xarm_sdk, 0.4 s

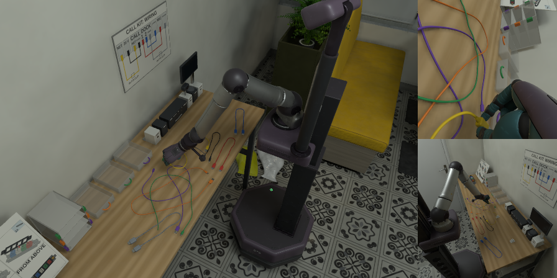R 515 357 880, 47 -16 -87, 35 94 2, 2, tips 15 34 124, 17 58 126, 6 45 62, -10 43 56, -22 42 51. Base. Camera -140 1181 2112, 32 -62 -72, -88 -47 0
arm.set_servo_cartesian([514.9, 356.6, 880.4, 178.9, 29.7, 158.8])
arm.set_gripper_position(18)
arm.move_thumb(14.8, 34.5, 124.4)
arm.move_index(16.6, 57.9, 126.0)
arm.move_middle(6.3, 45.0, 62.4)
arm.move_ring(-10.4, 43.1, 55.6)
arm.move_little(-22.0, 41.6, 50.6)
base.move(0.0, 0.0, 0.0)

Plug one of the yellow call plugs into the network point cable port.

arm.set_servo_cartesian([527.7, 335.3, 879.8, 178.9, 30.1, 137.8])
arm.set_gripper_position(0)
arm.move_thumb(17.6, 56.6, 116.3)
arm.move_index(19.9, 35.8, 116.9)
arm.move_middle(6.3, 45.1, 62.4)
arm.move_ring(-10.7, 43.5, 55.4)
arm.move_little(-21.6, 41.6, 50.6)
base.move(-0.1, 0.1, 0.0)
